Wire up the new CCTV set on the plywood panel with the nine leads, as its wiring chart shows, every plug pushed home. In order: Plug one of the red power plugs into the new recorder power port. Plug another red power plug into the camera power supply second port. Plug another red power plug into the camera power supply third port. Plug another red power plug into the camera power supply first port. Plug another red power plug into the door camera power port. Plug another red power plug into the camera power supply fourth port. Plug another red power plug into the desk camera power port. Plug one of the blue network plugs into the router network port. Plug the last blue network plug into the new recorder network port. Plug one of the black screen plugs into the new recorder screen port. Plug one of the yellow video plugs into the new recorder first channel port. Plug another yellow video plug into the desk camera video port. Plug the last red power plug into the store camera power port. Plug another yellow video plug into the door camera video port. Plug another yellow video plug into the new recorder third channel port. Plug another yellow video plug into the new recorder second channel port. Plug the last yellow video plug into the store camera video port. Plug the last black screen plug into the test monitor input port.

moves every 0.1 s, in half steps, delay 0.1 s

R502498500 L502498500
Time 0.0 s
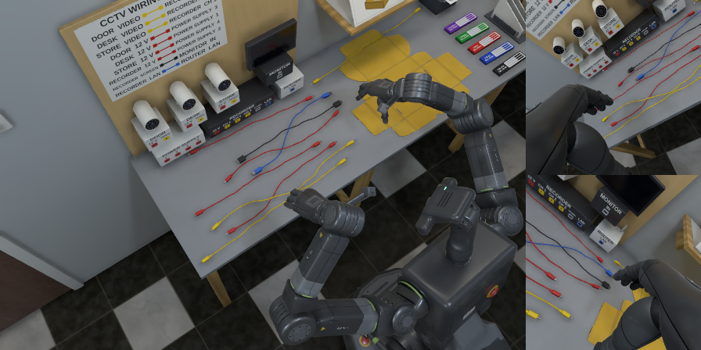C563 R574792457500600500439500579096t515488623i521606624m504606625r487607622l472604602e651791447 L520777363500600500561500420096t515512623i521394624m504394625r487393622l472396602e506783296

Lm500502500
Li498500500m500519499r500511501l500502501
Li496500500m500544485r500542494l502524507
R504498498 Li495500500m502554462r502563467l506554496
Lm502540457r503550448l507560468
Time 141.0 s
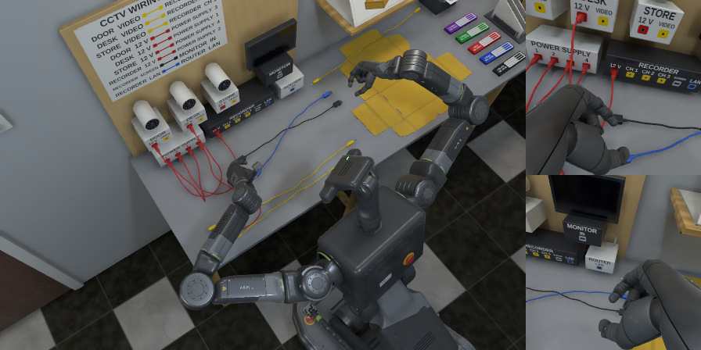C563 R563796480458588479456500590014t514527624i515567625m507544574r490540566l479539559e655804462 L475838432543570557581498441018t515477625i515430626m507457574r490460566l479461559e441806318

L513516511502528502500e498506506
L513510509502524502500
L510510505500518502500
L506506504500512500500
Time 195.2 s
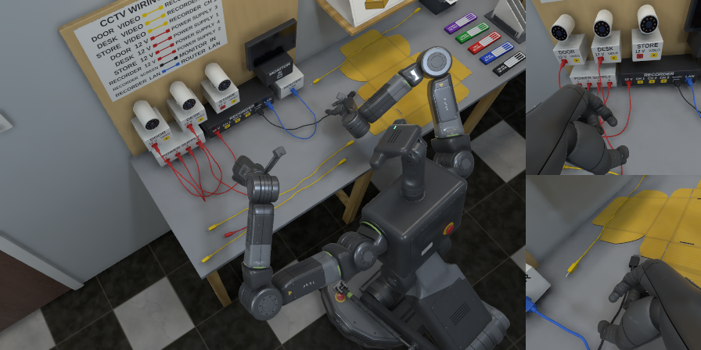C563 R550843496440569539563512577016t515525624i515568625m506544574r490540566l478539559e625775488 L482796408528588539581500442017t515475624i515430625m506457574r490460566l479461559e485803313

R516498529504462500500e584530527
R516498529504464500500e584542527
R514496529504464500500e588548525
R514498529502464502500e588550517
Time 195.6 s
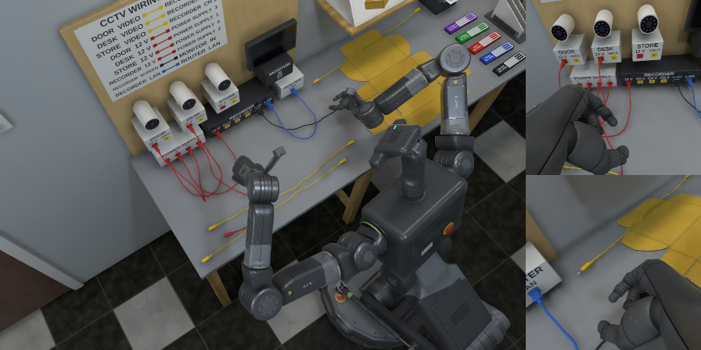C563 R553843501432569524541509591016t515525624i515568625m506544574r490540566l478539559e642781494 L482796408528588539581500442017t515475624i515430625m506457574r490460566l479461559e485803313

R514498529502464502500e587552511
R514498529504464500500e585556507
R515498531504464500500
R515500531504462500500
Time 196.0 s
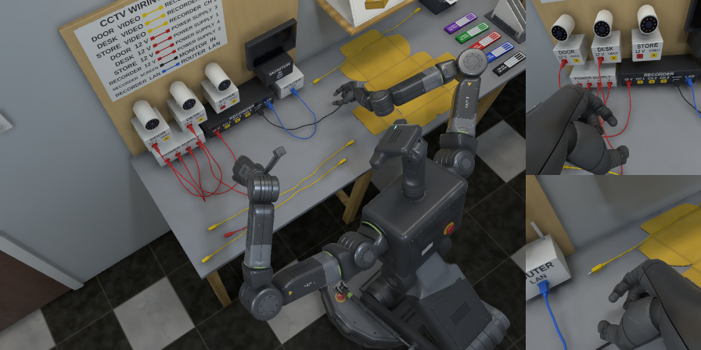C563 R555843507428569507516507599016t515525624i515568625m506544574r490540566l478539559e660792496 L482796408528588539581500442017t515475624i515430625m506457574r490460566l479461559e485803313

R512496529504462502500
R513496531504464500500e552540492
R509498535504464500500
R504500544502462500500
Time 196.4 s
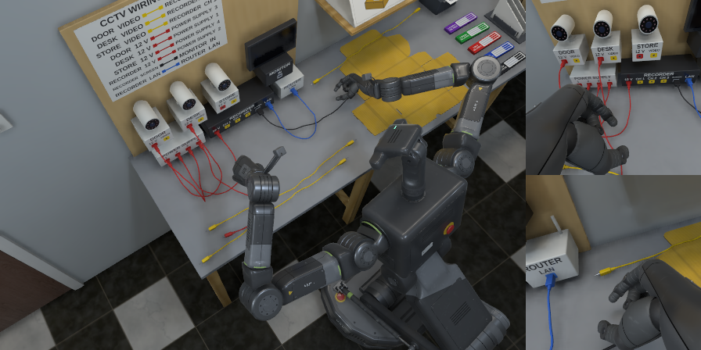C563 R557843512429569489489504599016t515525624i515568625m506544574r490540566l478539559e673800495 L482796408527588539581500442017t515475624i515430625m506457574r490460566l479461559e485803313

R496498554502464500500
R489496563504466500500e485508509
R481496568506468502500e471514516
R478496572504468502500e458530523 Le500500500
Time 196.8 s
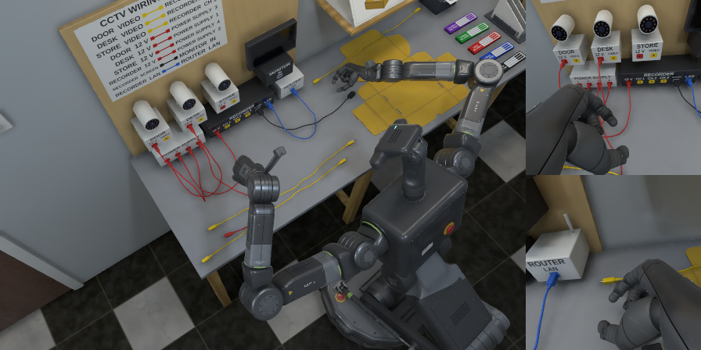C563 R557843523434570472464503593016t515525624i515568625m506544574r490540566l478539559e674803495 L482796408527588539581500442017t515475624i515430625m506457574r490460566l479461559e485803313

R474494578504468500500e440546531
R474498578504470500500e432548530
R474502572504472500500
R480508554502480502500
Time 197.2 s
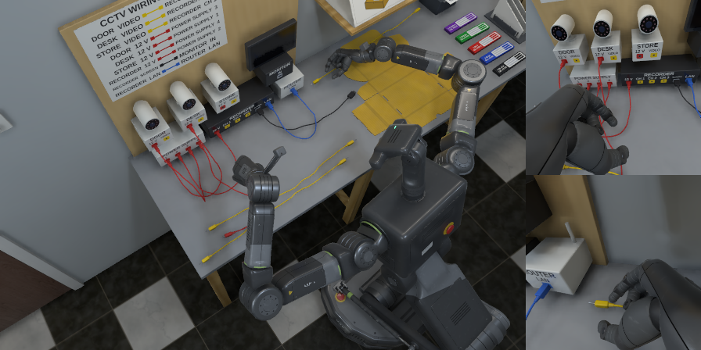C563 R552843539442570459444501583016t515525624i515568625m506544574r490540566l478539559e663811500 L482796408527588538581500442017t515475624i515430625m506457574r490460566l479461559e485803313

R490524527502488502500
R499528510
hold
R502502498
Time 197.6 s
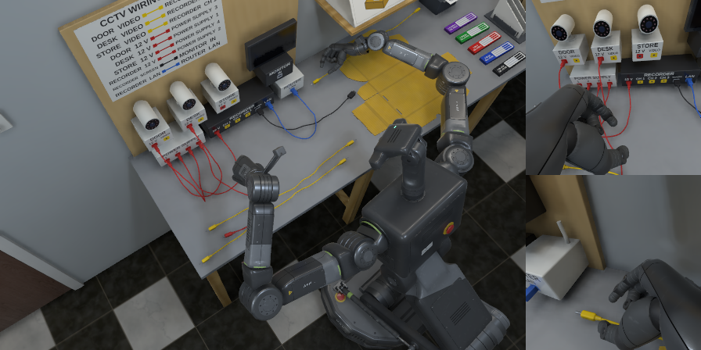C563 R549847546446571454435500576016t515525624i515568625m506544574r490540566l478539559e654816503 L482796408527588538581500442017t515475624i515430625m506457574r490460566l479461559e485803312

hold
hold
R502498500 L502498500
hold
R494502494502500498500
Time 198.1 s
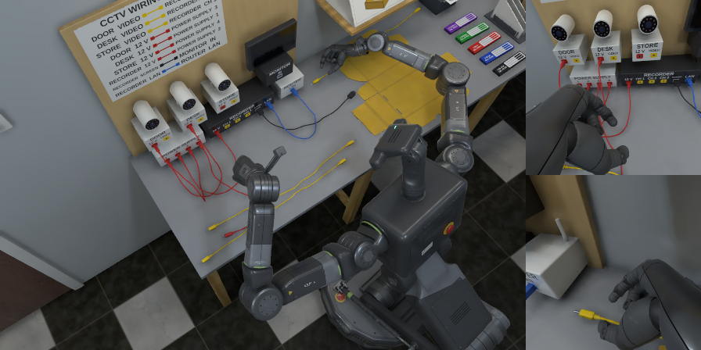C563 R549848546446571455436500577016t515525624i515568625m506544574r490540566l478539559e654816503 L482796408527588539581500442017t515475624i515430625m506457574r490460566l479461559e485803312

R478510482504502494500
R466520473507504491500
R462524471507504491500
R468526474506502494500t500504500i500495500
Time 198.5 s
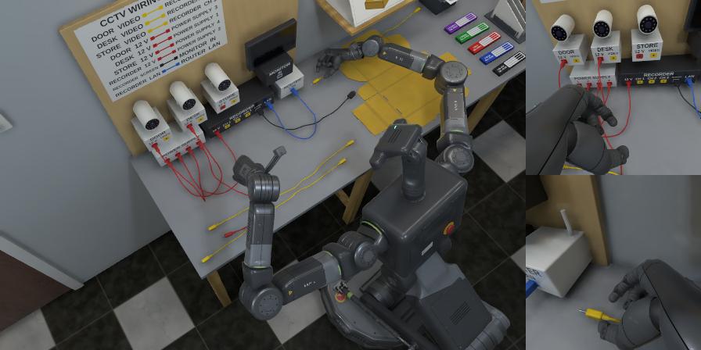C563 R544852543448575458437500578016t515525624i515568625m506544574r490540566l478539559e652815503 L482796408527588538581500442017t515475624i515430625m506457574r490460566l479461559e485803313

R481528483504502496500t500510500i501490500
R493522493t500502500i500497499
R500510496t501509498i501491497m500500499r500500499l501500499
Rt499501500i500497500m500500501r500501500l501500500
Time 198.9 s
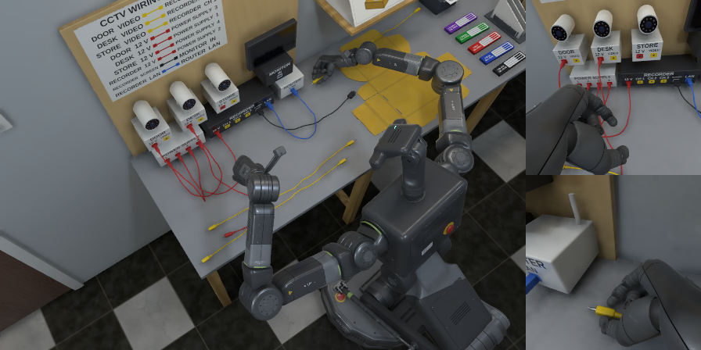C563 R540856540450577460438500578006t516531624i516561625m506544574r490540566l478539559e649814503 L482796408527588539581500442017t515475624i515430625m506457574r490460566l479461559e485803313

Rt499501501i500499501r500500501
Rt499501500i500501500m500499500r500500501
Rt500510497i501492496m500500497r500500497l500501498
Rt501518493i503483492l500500497
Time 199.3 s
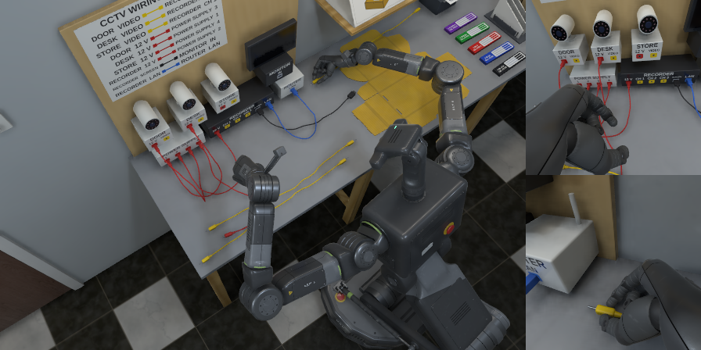C563 R540856540450577460438500578003t517533624i516558625m506543574r490540566l479539559e649815503 L482796408528588539581500442017t515475624i515430625m506457574r490460566l479461559e485803313

Rt500519492i503482492m500500497r500500497l501500497
Rt500520492i503482492m500500497r500500497l501501498
Rt500519493m500500497r500500497l501501498
Rm500500497r500500497l500500498
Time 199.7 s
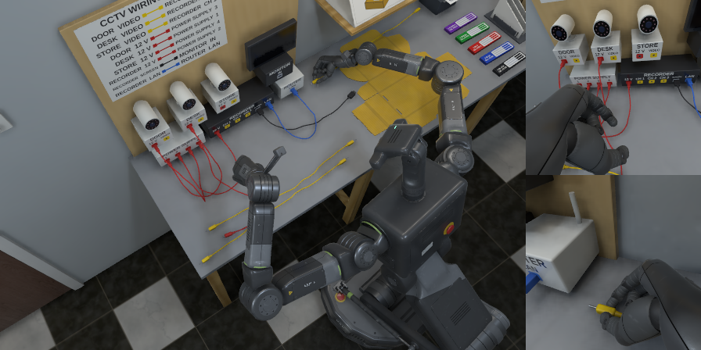C563 R540857540450577460438500578000t517536623i516557624m506544570r490540562l479540556e649815503 L482796408528588539581500442017t515475624i515430625m506457574r490460566l479461559e485803313

Rm500500497r500500497l500500498
hold
R502498500m500500497r500501497l500501498
R506480496
R511458487t500516494i503484494m500500497l500501498
R525440464t500509497i502490497r500501499e535462491
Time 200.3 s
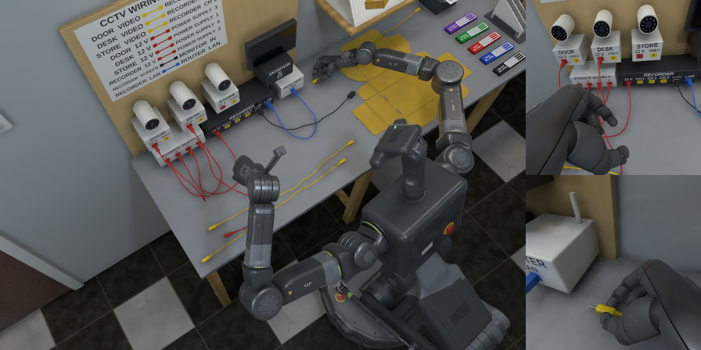C563 R540856539450577460438501578000t516536623i516557624m507544565r490541557l479541552e650814503 L482796408528588538581500442017t515475624i515430625m506457574r490460566l479461559e485803313

R537436441500502502500t500505498i501493498m500501498l500501499
R540434429500508502500t500507498i501492497r499501499
R536434423498514502500t500510497i501489496r499501499
R530432421498520502500t501513496i502487495
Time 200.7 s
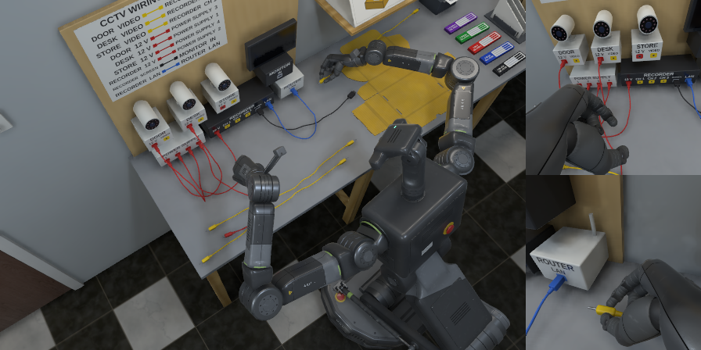C563 R546843529448576462440499580001t516535623i516557624m507545563r490542556l478542551e660806500 L483796408527588539581500442017t515475624i515430625m506457574r490460566l479461559e485803313

R528430420498522502500t502515495i503485494
R528430420498524502500t502517494i503483493r500501500
R530430421498524502500t502519493i503481492e528468478
R528430422498524504500e522466478
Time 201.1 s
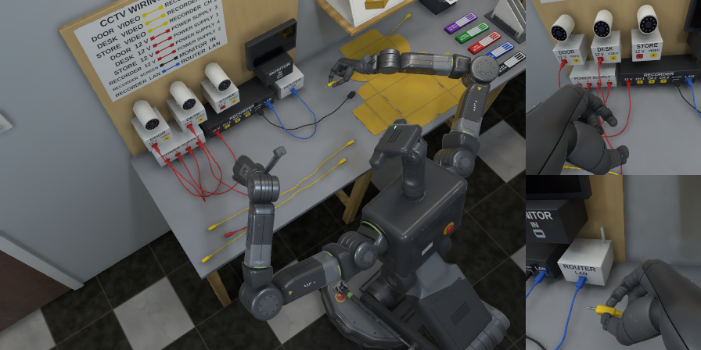C563 R552829513441575470454499589001t516535623i517557624m507545563r490543556l478542551e671798495 L482796408528588539581500442017t515475624i515430625m506457574r490460566l479461559e485803313

R528430420498524504500t503520492i504480491e513476485
R528430420496524502500e502486494
R526430422496522502500e490486499
R526432422498522502500e480478500
